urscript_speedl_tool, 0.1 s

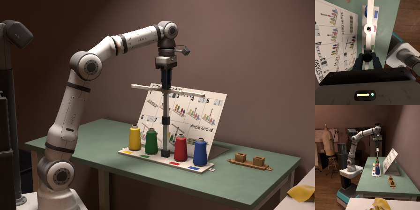R 38 335 1785, 0 100 0, -44 0 -90, 27. Base. Camera 655, 0 23 97, 100 -1 0

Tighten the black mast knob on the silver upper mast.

speedl(in_tool([0.000, -0.003, 0.000, 0.01, 0.01, 2.05]), a=5)
rq_move(255)
set_base([0.000, 0.000, 0.00])
